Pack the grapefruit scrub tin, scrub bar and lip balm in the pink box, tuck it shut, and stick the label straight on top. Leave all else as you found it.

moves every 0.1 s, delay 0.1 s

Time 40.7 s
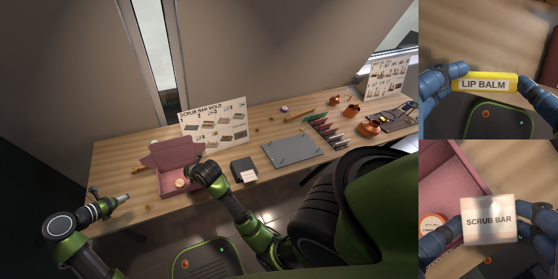C552 R486677336512593536597496477045t500469644i512532646m488531646e555657253 L405669298485590541586492550054t500536645i512472646m488458646e457656214

R451525543500499502500
R468536536501498504500
R484546524501498505500
R496549511
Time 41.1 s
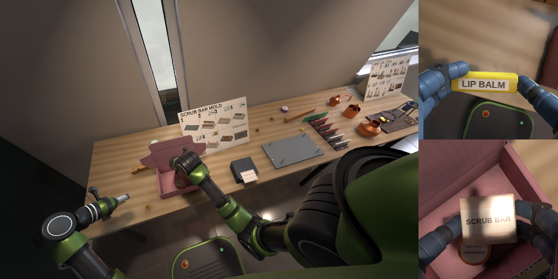C552 R470687349511593536597497478045t500469644i512532646m488531646e542656267 L405669298485590541586492550054t500536645i512472646m488458646e457656214

R501547503501499503500
R502538500
R502529499
R501520499
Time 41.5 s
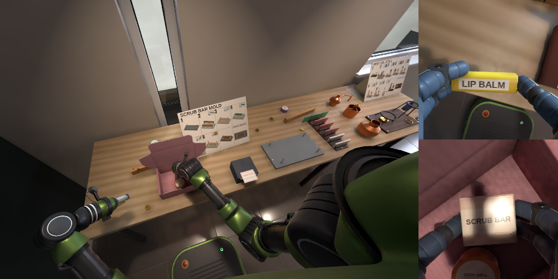C552 R469702351508593536598500479045t500469644i512532646m488531646e543656266 L405669298485590541586492550054t500536645i512472646m488458646e457656214

R501514499
hold
R501503499
hold
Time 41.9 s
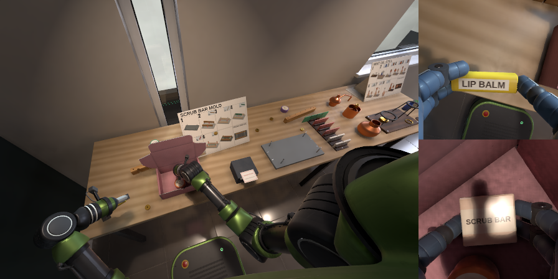C552 R469707351508593537598500479045t500469644i512532646m488531646e543657266 L405669298485590541586492550054t500536645i512472646m488458646e457656214

hold
R501500499t500525492i500480494m500477493
R501499499t500509499i500493499m500492499 L503500501500499500500
R501500499t500499500i500501500m500501500 L512503511498496499500
R501498499t500498500i500502500m500502500 L524507522496491498500
R501488499t500498499i500503500m500503500 L536512534494487497500
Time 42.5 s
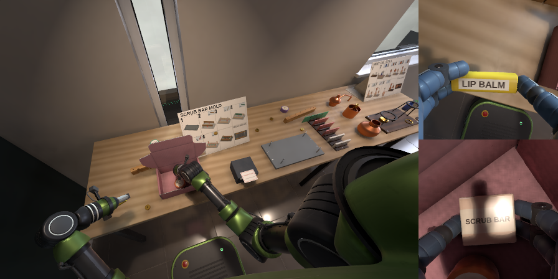C552 R469707351508593537598500479048t500467645i512532646m488532646e543657266 L406669299484590540586492551054t500536645i512472646m488458646e457656213

R501475499t500497500i500504500m500504500 L544514541494484496500
R500461500t500495500i500505500m500505500 L548515546494483496500
R502453500501498500500t500496501 L549515547494483496500t500487498i500498501m500521497
R511449502506488498500i500502500 L549515547494484496500
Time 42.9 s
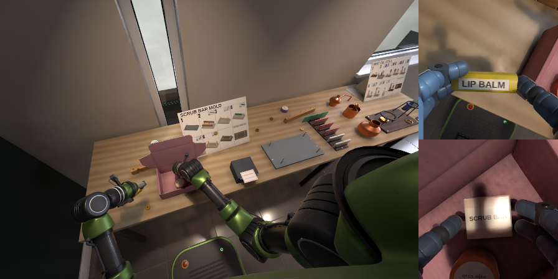C552 R469700351508593537598500479055t500463645i512536646m488536646e543657266 L420674312482594529575494566054t500536645i512472646m488458646e451656212

R524451504511477496500 L549515547495484496500
R539461507516468494500 L550515547495483496500t500488498i500499501m500519497
R548472510519464493500 L549515546494483496500
R553482511521462492500 L544513541494485496500
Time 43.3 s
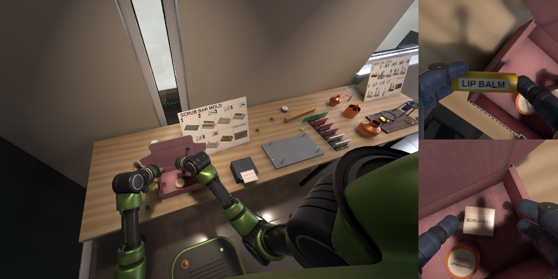C552 R476683352501588548600498502060t500461645i512538646m488538646e547657262 L436680329481597518560497580054t500536645i512472646m488458646e445657224

R554486512522462492500 L535510533496488497500t500489498i500498500m500518497
R552488512524463493500 L521506520498492498500t500490499
R550489511525463494500 Li500497500m500517498
R548490509527464495500
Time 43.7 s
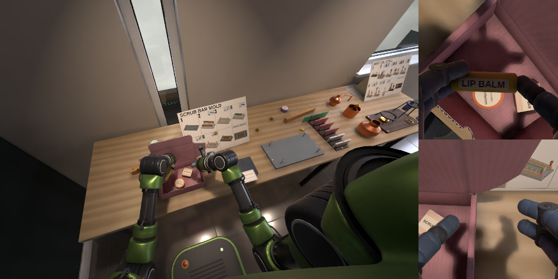C552 R494677357482573565589483543060t500461645i512538646m488538646e553657252 L449684341482598509546501589054t500536645i512472647m488458646e446656238

R547490509528465497500 L500499499i500498500m500520497
R545492509529467499500 Lt500489498i500499500m500521496
R542494509530468501500 Lt500488498m500522496
R536496508527472502500 Li500500501m500521497
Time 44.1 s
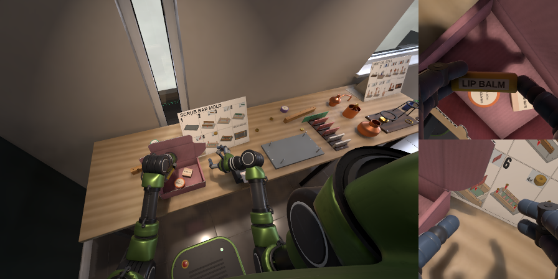C552 R511673361454551573563461567060t500461645i512538646m488538646e550656248 L450684342483598509545500589054t500536645i512471646m488458646e446656239

R529497506522478503500 Lm500519497
R517498503514487502500
Lt500489498i500499500m500518498
hold
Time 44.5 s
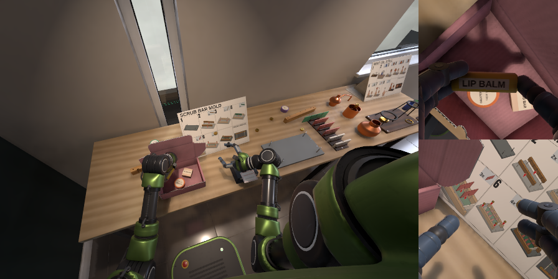C552 R521672363432529567545444570060t500461645i512538646m488538646e549657254 L449684341483598509545500589054t500536645i512472647m488458646e446656239

R500499499500500499500 Lt500491499i500497500m500516498
hold
Li500498500m500517498
Lt500489499i500499500m500521497
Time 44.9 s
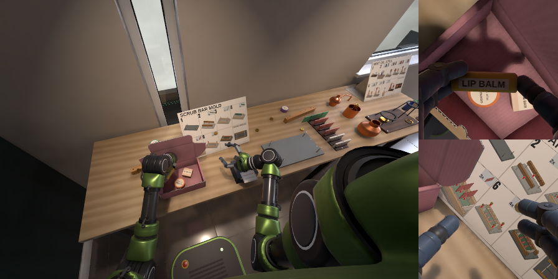C552 R521672363431528567544443569060t500461645i512538646m488538646e549657255 L450684342483598509545500589055t500536646i512471647m488458646e446656239

Lt500488498i500501500m500523496
L499500499
Lm500518498
Li500499500
hold
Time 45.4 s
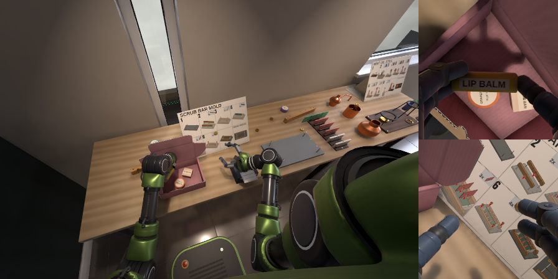C552 R521672363431528567544443569060t500461645i512538646m488538646e549657255 L449684342483598509545500589054t500536646i512471647m488458646e446656239

Lt500490498m500517498
hold
Lm500519497
L500504499t500489498m500522496
L500513499t500488498i500501500m500523496
L500524499
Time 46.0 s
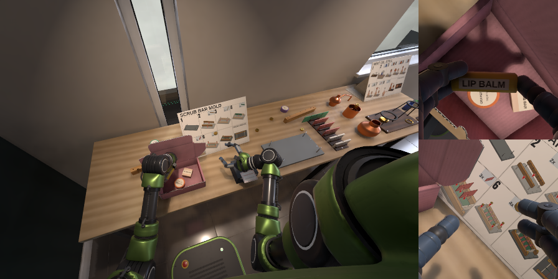C552 R521672363431528567544443569060t500461645i512538646m488538646e549657255 L449685342483598509545500589055t500536645i512471647m488458646e446656239

L500532499m500519497
L500536499
L500538499m500518498
L500534499
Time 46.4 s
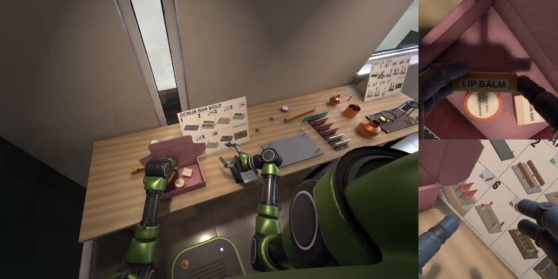C552 R521672363431528567544443569060t500461645i512538646m488538646e549657255 L449695342483598508545500589054t500536645i512472647m488458646e446656236

L500527499
L500518499t500489498i500499500m500520497
L500513499
L500508499
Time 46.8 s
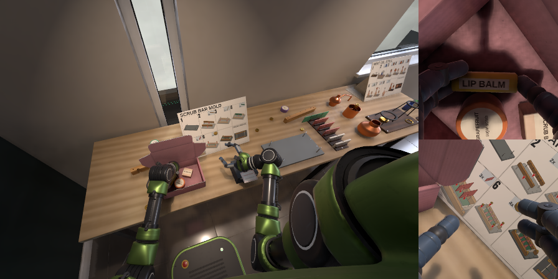C552 R521672363431528567544443569060t500461645i512538646m488538646e549657255 L449705342483598508545500589055t500536645i512471647m488458646e446656235

hold
Lt500488498i500501500
Lt500487498m500521497
hold
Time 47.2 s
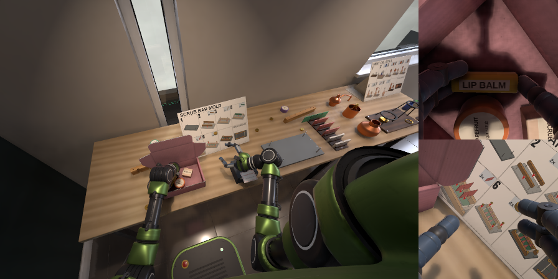C552 R521672364431528567544443569060t500461645i512538646m488538646e549657255 L449707342483598509545500589055t500537645i512471646m488459646e445656235

Lm500519498
R485499498498497501500t500508500i500492500m500492500 Lt500493499m500510499
R459499495494492502500t500512500i500488500m500488500 Lt500501500i500499500m500501500
R450499494493491503500t500512500i500488500m500488500 Lt500502500i500498500m500499500
R464500495495494502500t500511500i500488500m500488500 Lt500503500i500497500m500498500
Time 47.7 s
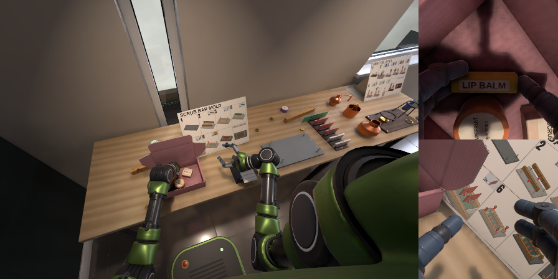C552 R516672363429529564542445572048t500467646i512532647m488533646e549657256 L449707342482598508545500589056t500537645i512471646m488458646e445656235

R485500497t500505499i500497500m500497500 L499494499t500503500i500495500m500497500
R497499498499499500500t500515495i500489497m500489497 L500481498t500507500i500487500m500492500
Rt500502500i500498500m500498500 L500466498t500507500i500485500
Rt500512496i500490497m500490497 L500455499m500497500
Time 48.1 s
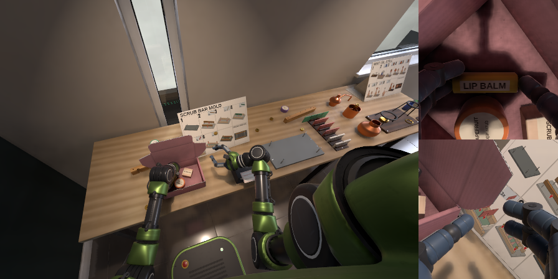C552 R507672362425531559539449577026t500479644i512522646m488523646e550657257 L449705342483598509545500589065t500542645i512466647m488454646e446656235

Rt500496502i500501501m500501501 L498452498502507504500i500494500m500503500
Rt500505499i500495499m500495499 L494455495506519509500
Rt500493503i500504502m500504502 L490462490510531515500
L484470488513536518500
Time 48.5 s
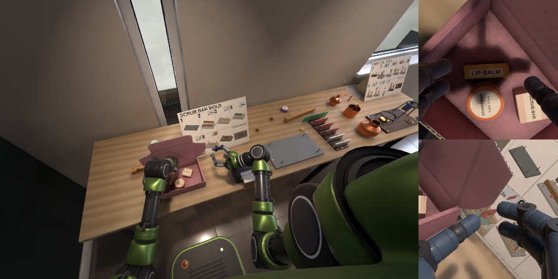C552 R507672362425531558539449577017t500483644i512517645m488517645e550657257 L449690341480597513553500585076t500546645i512454647m488453646e446656235

L479477487514538519500
L473483488514538519500
L468487489514538520500
L464489491515538520500
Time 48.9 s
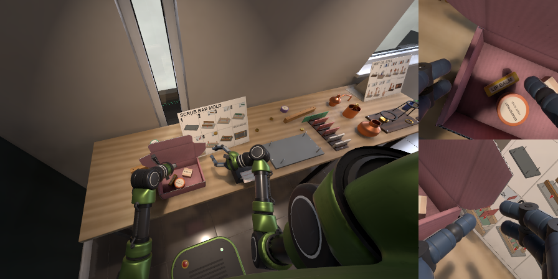C552 R507672362425531558539449577024t500479646i512520647m488520646e550657258 L442680338471587540584504554076t500547645i512454647m488454646e445657224

L463490493516538520500
L462490495517538519500
L463490497518538518500
L463491499520537517500
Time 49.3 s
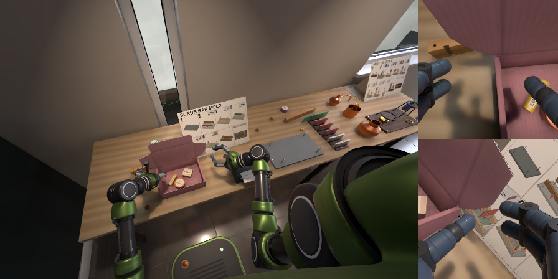C552 R507672362425531558538449577025t500478646i512520647m488520646e550657258 L429677336477570567597519513076t500547645i512454647m488454646e447657216

L465493502521537516500
L467494504523536514500
L471494504522534512500
L476494503520529509500
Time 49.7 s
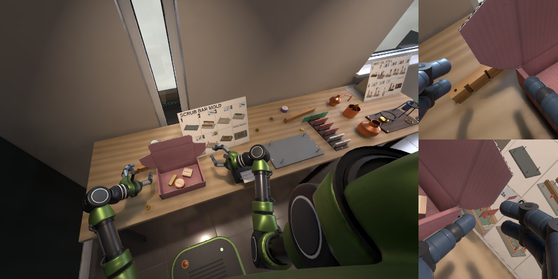C552 R507672362425531558538449577025t500478646i512520647m488520646e550657258 L417674337501548587589539477076t500547645i512454647m488454646e447657221

L484495502515521506500
L492497501
hold
hold
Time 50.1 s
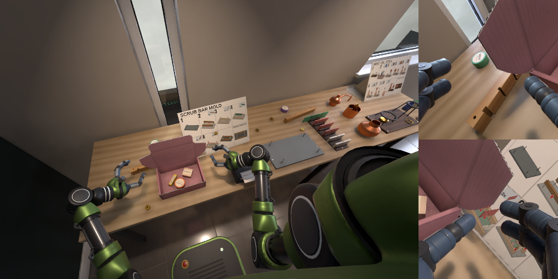C552 R507672362425531558538449577025t500478646i512520647m488520646e550657257 L411672338524531592576552462076t500547645i512454647m488454646e441657229

hold
hold
hold
hold
L501500500
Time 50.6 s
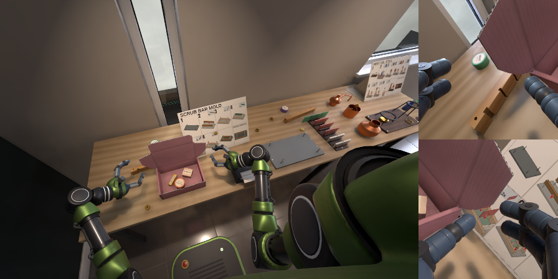C552 R507672362425531558538449577025t500478646i512520647m488520646e550657258 L411672338524531592576553462076t500547645i512454647m488454646e441657229

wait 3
L500499499
R500497499 L500497499
R500492499e500492500 L500492499e500492500
R500485499e500485500 L500485499e500485500
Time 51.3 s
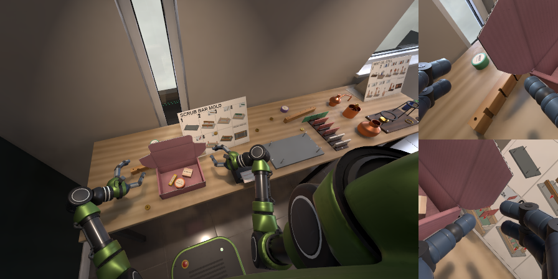C552 R507672362425531558539449577025t500478646i512520647m488520646e550657258 L411672338524531592576553462076t500547645i512454647m488454646e441657229

R501478499e500478500 L500478499e500478500
R501473499e500476501 L500473499e499476501
R501469499e500475501 L501469499e499475501
R500469499e500475501 L501469499e499475501
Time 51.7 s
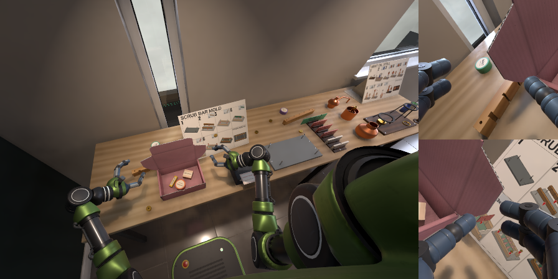C552 R507671362425531558538449577025t500478646i512520647m488520646e550657258 L411671338524531592576553462076t500547645i512454647m488454646e441657229

R500473499e500475501 L501473499e500475501
R500475499e500475501 L500475499e500475501
R500475499e500475501 L500475499e500475501
R500475499e500475501 L500475499e500475500
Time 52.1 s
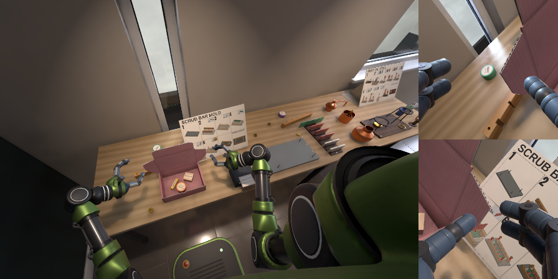C552 R507670362425531558538449577025t500478646i512520647m488520646e550657258 L411670338524531592576553462076t500547645i512454647m488454646e440657230

R500474499e500475501 L500474499e500475501
R501474499e500475501 L500474499e499475501
R501475499e500475501 L500475499e500475501
R501475499e500475501 L500474499e500475500
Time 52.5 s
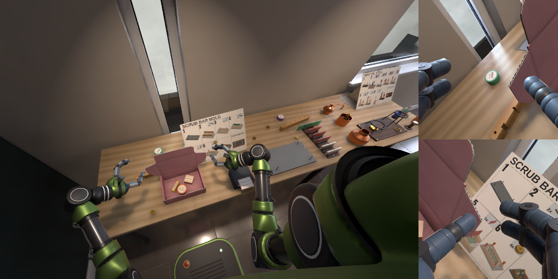C552 R507670362425531558538449577025t500478646i512520647m488520646e550657258 L411670338524531592576553462076t500547645i512454647m488454646e440657230

R500474499e500475501 L501474499e500475500
R500474499e500475501 L501474499e500475500
R500475499e500475501 L501475499e500475500
R500475499e500475501 L500475499e500475501
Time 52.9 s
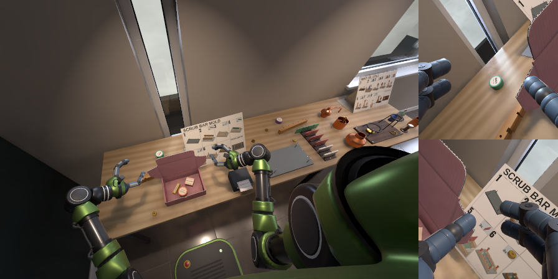C552 R507670362425531558538449577025t500478646i512520647m488520646e550657258 L411670338524531592576553462076t500547645i512454647m488454646e440657229

R501476499e500475501 L500476499e500475501
R501475499e500475501 L500475499e500475501
R501475499e500475500 L500475499e500475500
R500477499e500475500 L501478499e500475500
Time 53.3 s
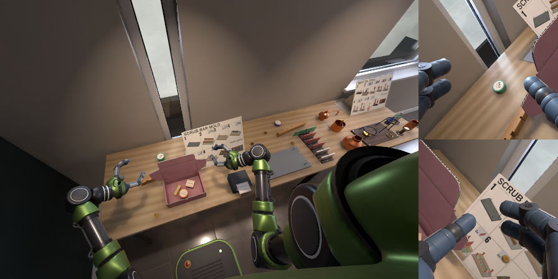C552 R507670362425531558538449577025t500478646i512520647m488520646e550657258 L411670338524531592576553462076t500547645i512454647m488454646e440657229

R500483499e500477500 L501483499e500477500
R500490499e500485500 L501490499e500485500
hold
hold
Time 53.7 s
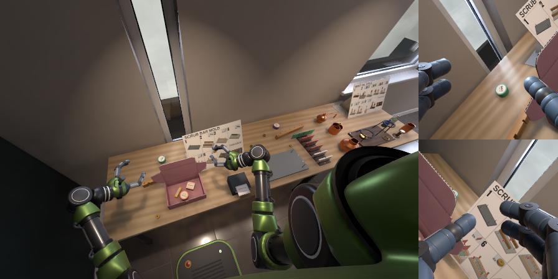C552 R507672362425531558538449577025t500478646i512520647m488520646e550657258 L411672338524531592576553462076t500547645i512454647m488454646e441657229

hold
R501514507497498500500 L497517502497504499500t500495500i500505500m500506500
R502530515494495500500 L493537505494507498500t500488500i500512500m500513500
R501548525492492500500 L489559509491510497500t500488500i500512500m500513500
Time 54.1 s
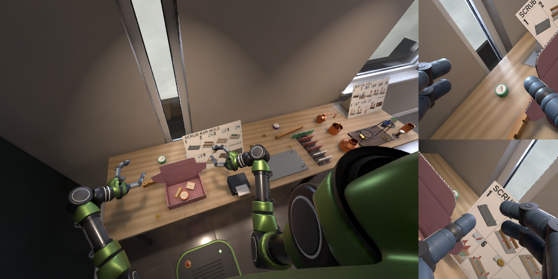C552 R507673362424531557538450578025t500478646i512520647m488520646e550657259 L411673338525532591576552461074t500546645i512455647m488455646e440657230

R500558529491490499500 L489570509489513496500t500488500i500512500m500512500
R500564525490488498500 L494576501488516496500t500488500i500512500m500512500
R499567516490487497500 L500575493488517496500t500488500i500512500m500511500
R498566500491484496500 L509567494490517497500t500497499i500503499m500502500
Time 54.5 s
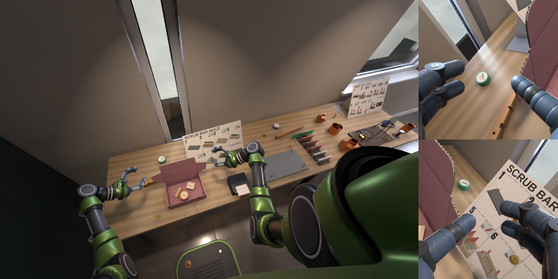C552 R507692371419537545528458586025t500478646i512520647m488520646e551655276 L408697341540540582571543444044t500531645i512469647m488470646e430654241

R495562488492483494500 L515555501491515498500t500486496i500511497m500510498
R489549489495486494500 L516538510494510499500t500497500i500504500m500504500
R483535498497491495500 L514525515t500498501
R480522505 L513515515t500496500i500504500m500504500
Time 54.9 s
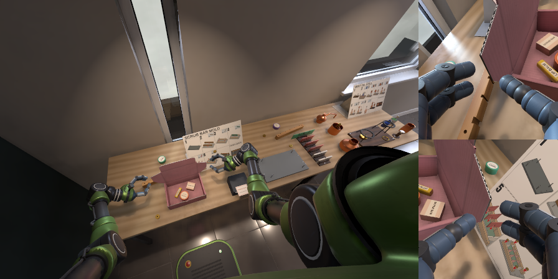C552 R505715370414545525509466593025t500478646i512520647m488520646e552651292 L412718341556546569561534428022t500519643i512480645m488479645e420648255

R480515506 L514509513t500482493i500513496m500514496
R482510504 L514505509t500502501i500500501m500500501
R484506501 L512502506
R486503499500500500500 L508501503500500500500t500511504i500493502
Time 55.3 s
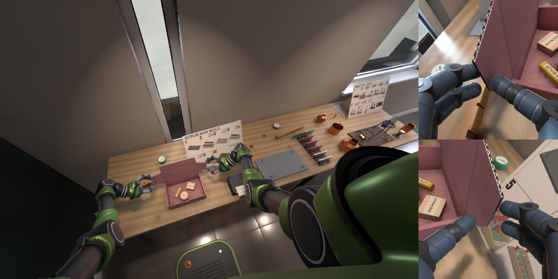C552 R498722371414547521505467594025t500478646i512520647m488520646e549647301 L417723346556547568560533427007t500510642i512486645m488487644e418645260

R489502497
R493500498
hold
hold
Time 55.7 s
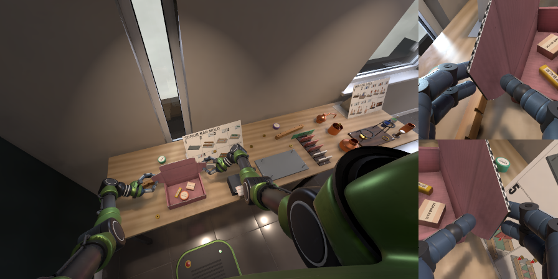C552 R494723372414547521505467594025t500478646i512520647m488520646e547646303 L418723347556547568560533427024t500521645i512480647m488480647e418645262

hold
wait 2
L500498498
R501498498
L501498498
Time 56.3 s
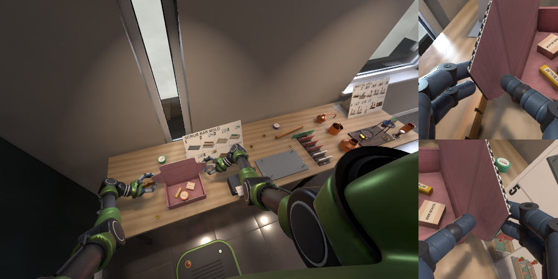C552 R493723371414547521505467594025t500478646i512520647m488520646e547646302 L418723347556547568560533427024t500521646i512480647m488480647e418645262

hold
hold
hold
Rt500504500i500496500m500496500 L500499498t500496500i500504500m500505500
